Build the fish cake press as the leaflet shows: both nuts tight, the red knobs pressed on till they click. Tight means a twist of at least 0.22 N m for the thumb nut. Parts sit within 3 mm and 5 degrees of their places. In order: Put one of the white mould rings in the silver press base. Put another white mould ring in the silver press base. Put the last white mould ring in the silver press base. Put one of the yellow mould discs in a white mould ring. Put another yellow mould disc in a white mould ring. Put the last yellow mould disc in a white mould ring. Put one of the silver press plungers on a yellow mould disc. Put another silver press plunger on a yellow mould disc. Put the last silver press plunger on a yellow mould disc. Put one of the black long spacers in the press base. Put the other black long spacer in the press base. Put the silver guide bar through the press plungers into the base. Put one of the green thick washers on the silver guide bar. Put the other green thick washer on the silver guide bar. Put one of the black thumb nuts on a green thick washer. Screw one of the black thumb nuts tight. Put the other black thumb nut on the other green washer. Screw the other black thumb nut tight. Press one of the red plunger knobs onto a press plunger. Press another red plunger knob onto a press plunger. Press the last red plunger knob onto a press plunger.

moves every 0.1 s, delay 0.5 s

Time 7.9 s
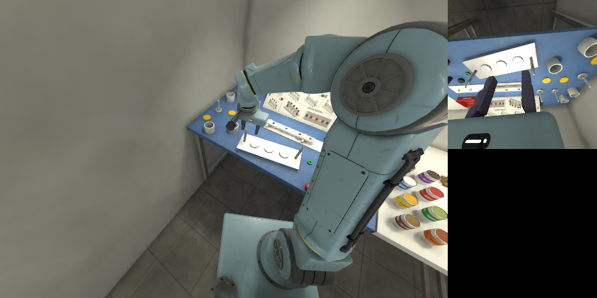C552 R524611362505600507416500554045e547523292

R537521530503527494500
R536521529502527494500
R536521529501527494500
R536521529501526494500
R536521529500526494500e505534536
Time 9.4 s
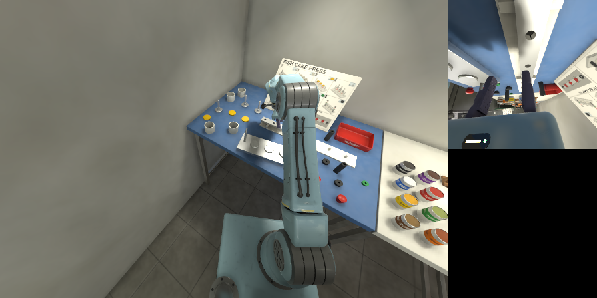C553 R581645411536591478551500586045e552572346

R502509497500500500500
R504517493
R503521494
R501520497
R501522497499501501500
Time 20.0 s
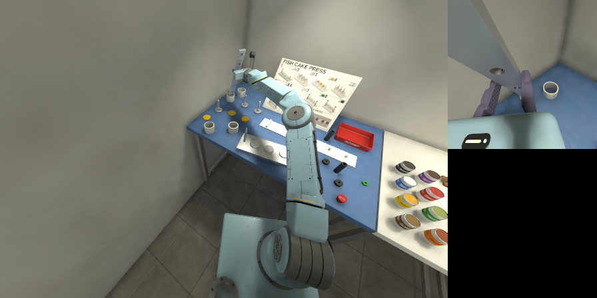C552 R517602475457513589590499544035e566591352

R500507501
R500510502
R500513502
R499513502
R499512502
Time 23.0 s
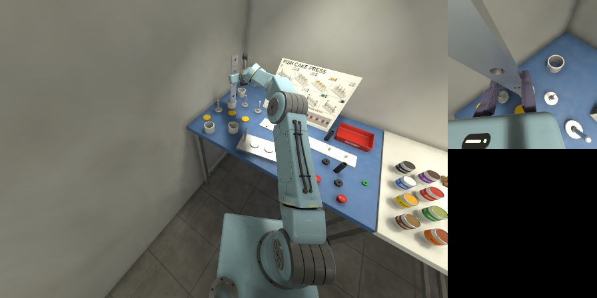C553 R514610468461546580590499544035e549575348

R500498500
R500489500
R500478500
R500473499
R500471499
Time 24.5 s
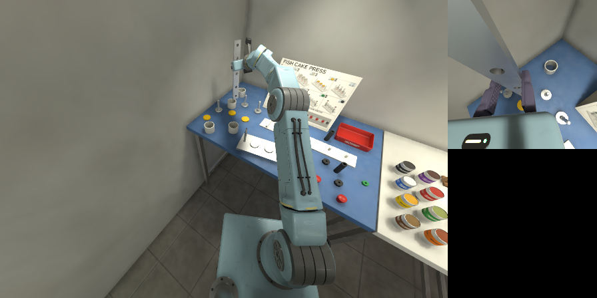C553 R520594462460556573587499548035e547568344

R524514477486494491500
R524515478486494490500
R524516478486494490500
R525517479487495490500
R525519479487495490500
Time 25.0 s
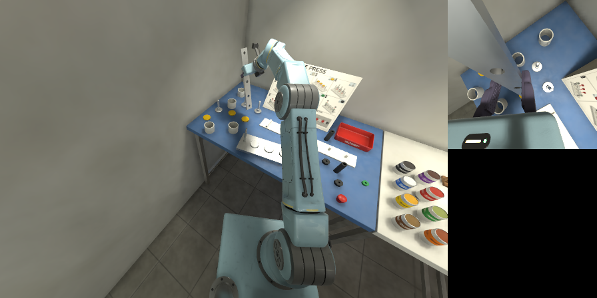C552 R532600451464576554583499556035e551565342

R524520479487495490500
R525523480487495490500
R525523480487494489500
R526524480487494489500
R525525481488495489500
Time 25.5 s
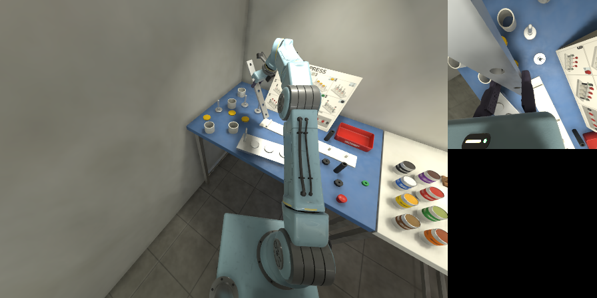C552 R546609439477593528576499565035e553567344

R526527481488495488500
R525528482488494488500
R525528483488494488500
R526528483489495488500e500510505
R526528482489495487500e499508504
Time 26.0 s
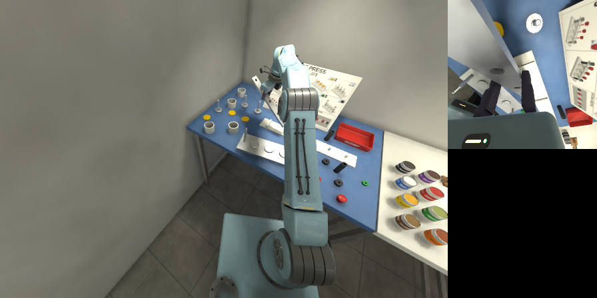C552 R560621429495600505570500572035e554571345

R526528482489495487500
R523528485490495488500
R520528487492496490500
R513524491495497493500
R505521495497499496500
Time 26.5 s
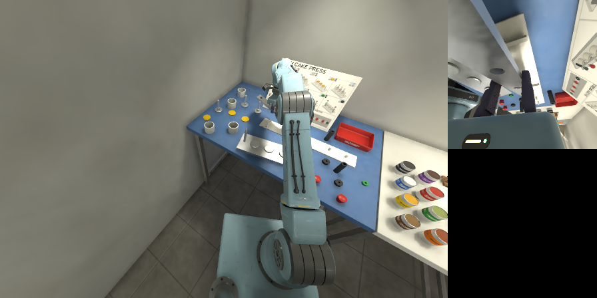C553 R575636419519597486562500578035e553575347

R501512499
hold
R500499499
hold
hold
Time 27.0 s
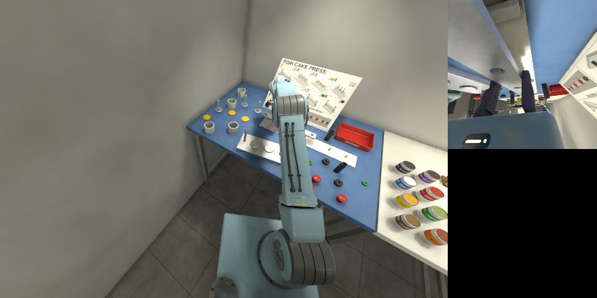C552 R583649414534591476557500582035e551581350

R500502500499499500500
R500506500
R500508499
R499507499
R499503499499500500500
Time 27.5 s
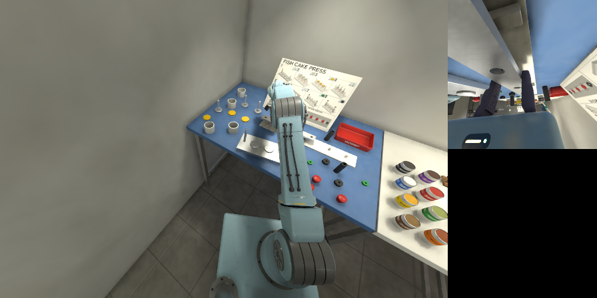C552 R584651414535590476557500582035e551581350

hold
R500499500
hold
R500500500500500500510
R500500500500500500508
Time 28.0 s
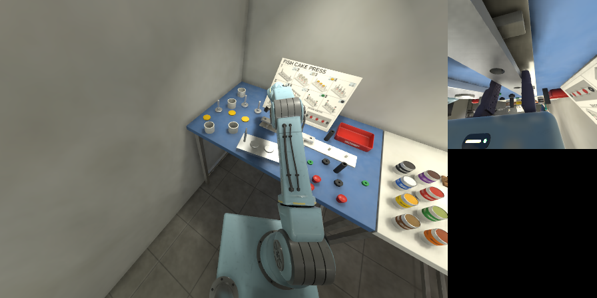C552 R583654414535590475556500583036e551583351

hold
hold
hold
R501499500
R501496501
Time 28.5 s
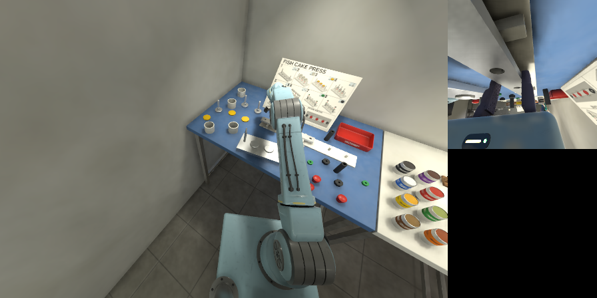C552 R583654414535590475557501582043e551583351

R500485501
R497473501501499500523
R487463501502498502500
R475463501502498504500
R462473501503497505500
R453487501504496507500
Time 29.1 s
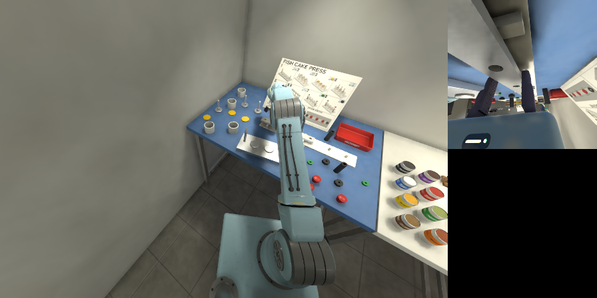C553 R583650414535590475557501582044e551582350

R448497502505496508500
R446502502505495509500
R445505501505495509500
R446504501505495509500e487490493
R446505501505495509500e489492494
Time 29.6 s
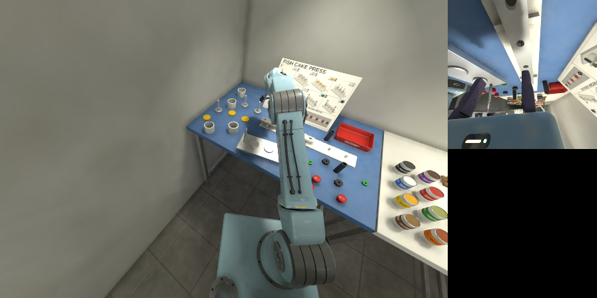C552 R568637414529594481552501585067e545571345

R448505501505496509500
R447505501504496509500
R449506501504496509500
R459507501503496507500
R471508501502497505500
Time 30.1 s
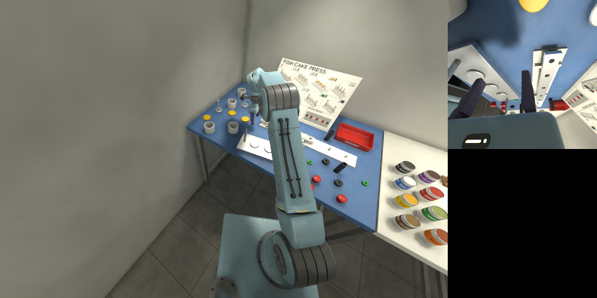C552 R539639414514599492544501590067e537565341

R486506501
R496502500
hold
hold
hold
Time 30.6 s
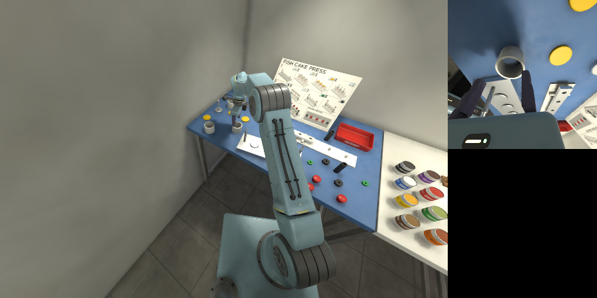C552 R515642415501600499538501593067e530565340

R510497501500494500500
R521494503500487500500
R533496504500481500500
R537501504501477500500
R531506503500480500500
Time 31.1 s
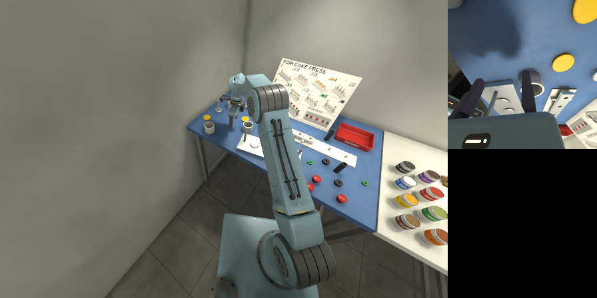C552 R515643415500600499536501593067e530565340

R522507502500486500500
R511505502500493500500
hold
R500500500
hold
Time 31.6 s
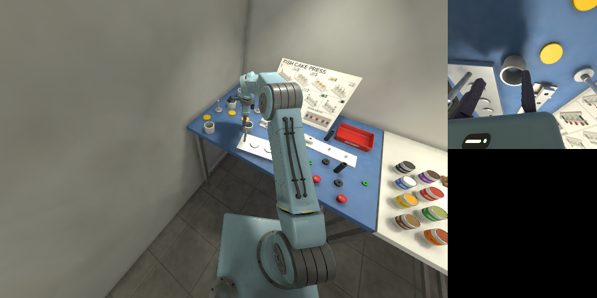C552 R531643417500600499502501600067e540564341

hold
hold
R500509500
R499517501501501500500
R499520500
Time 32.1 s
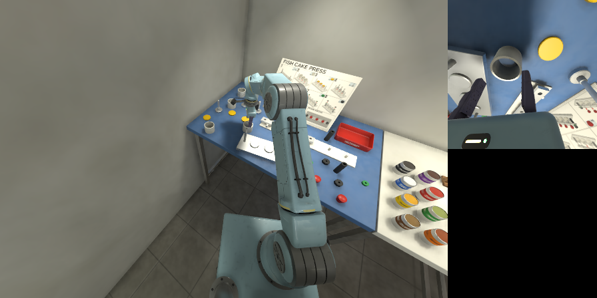C552 R533644417500600499498501600067e542565342

R500516499
R500510499
hold
R500500500
R500500500500500501460
R500500500500500501460
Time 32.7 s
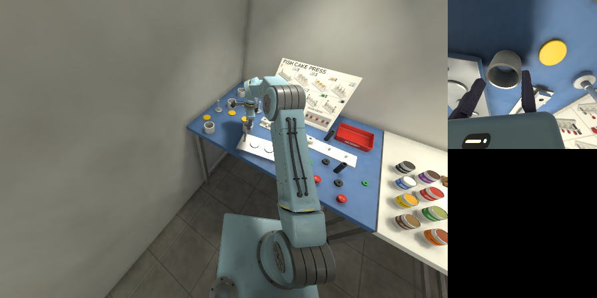C552 R532650417500600500499500600067e542567343

R500500500500500500460
R500500500500500500460
R500500500500500500490
R500500500500500500490
R500500500500500500490
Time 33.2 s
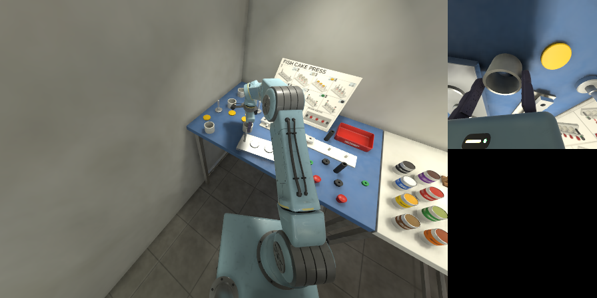C552 R532652417500600500499500600062e542568344

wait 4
R500486500
R500472499
R501460495500499500500
R502457489500497499500e505474483
R503461476500495499500
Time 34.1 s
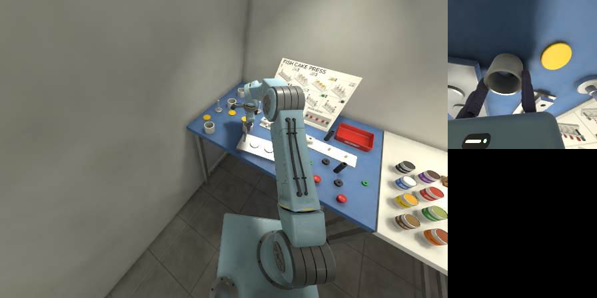C552 R533652417500600500499500600057e542568344

R504467465500493500500
R504471459500491500500
R505473457499491500500
R505474457499492500500
R505478459499492500500
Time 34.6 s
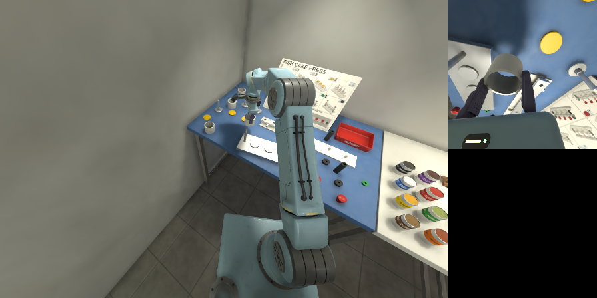C552 R534631409500600501494499600057e544555335

R504501467499493500500
R503526478499495500500
R501543489
R500545496
R500539500
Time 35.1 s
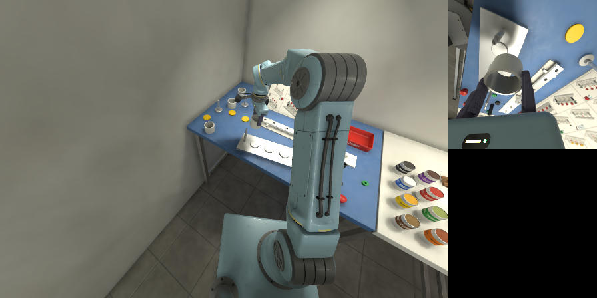C552 R536619389500600501480499598057e547536315

R500528500
R500514500
hold
R500500499
hold
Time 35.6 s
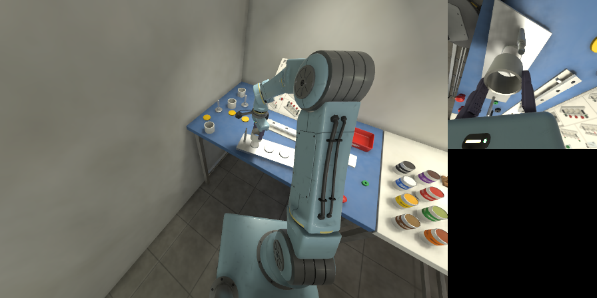C553 R537638383500600499475500597057e548538319

R500501500
R500506501
R500512502
R500514501
R500512500
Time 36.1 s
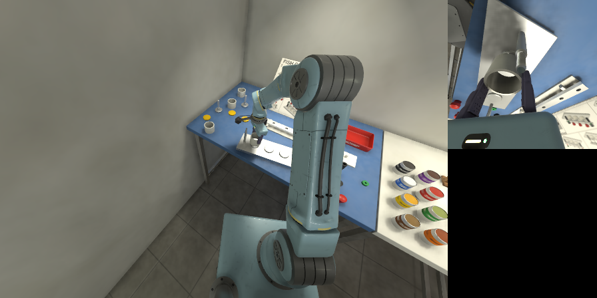C552 R537642382500600500475500597057e547540320

R500507500
hold
hold
R500501500500500501510
R500501500500500501509
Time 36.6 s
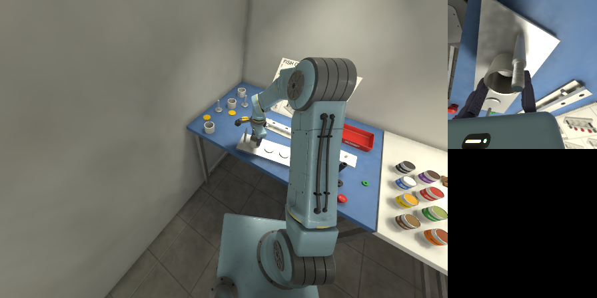C552 R537647383500600500475500597057e547542323

hold
hold
hold
R500499501
R499491502
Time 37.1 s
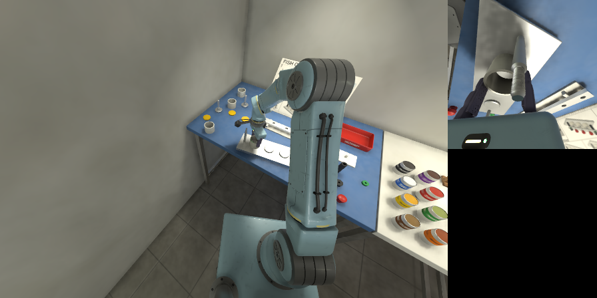C552 R537648383499600500475500597066e547543324

R499478502
R493467504500501500500
R483463509500502500500
R471471516500504501500
R461486521500506502500e486509510
R456500524500507502500
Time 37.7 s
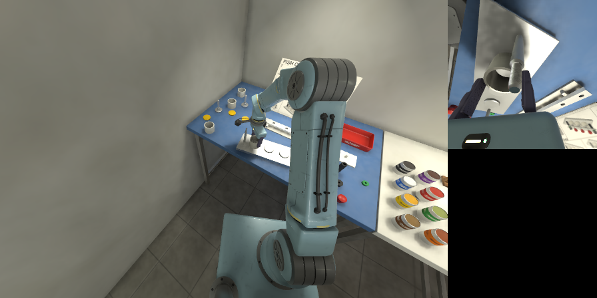C553 R537643383499600500475500597066e547541322

R455508525500507502500
R454510524500507502500
R455511524500507503500
R455511524500507503500
R455512524500507502500
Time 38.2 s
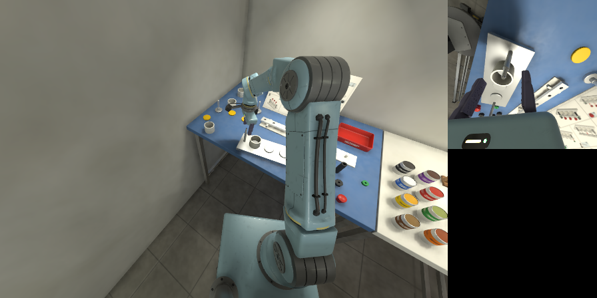C552 R518632394497600500485500599066e540543323

R455512525500507502500
R456512525500507503500
R462513521501506502500
R471513515501504501500
R482510510501503501500
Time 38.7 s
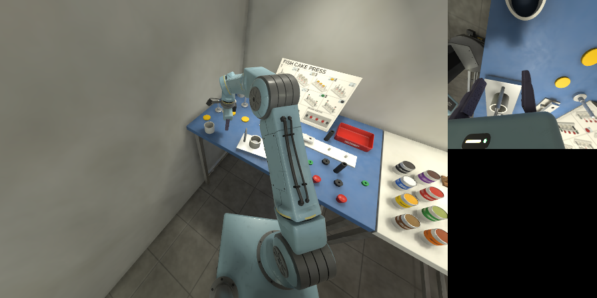C552 R496637405493600500497500600066e526558334

hold
hold
hold
hold
R500509501
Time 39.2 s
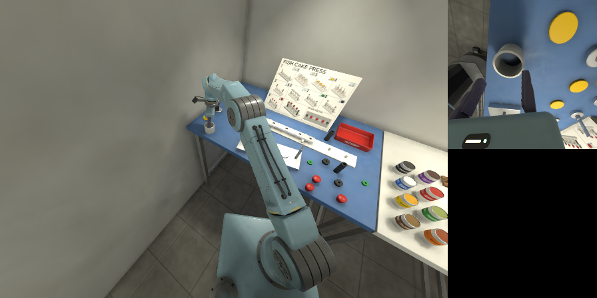C553 R477644415490600501507500600066e515577341

R499517502499500501500
R499520501
R500517500
R500510499
hold
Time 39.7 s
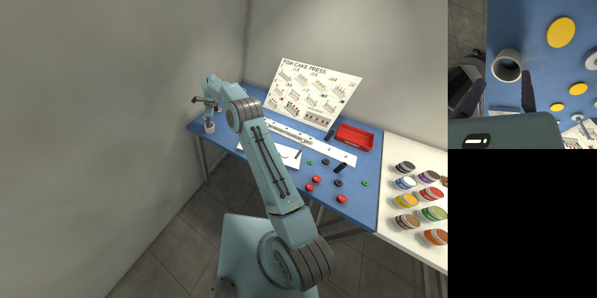C552 R477645415490600501507499600066e515577342

hold
R500500500500500500460
R500500500500500500460
R500500500500500500460
R500500500500500500460
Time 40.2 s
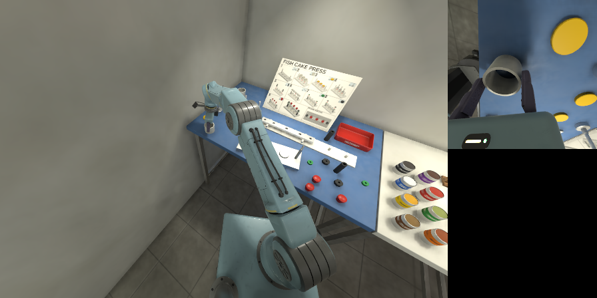C552 R477652415489599500507500600066e514581343

R500500500500500500490
R500500500500500500490
R500500500500500500490
hold
hold
hold
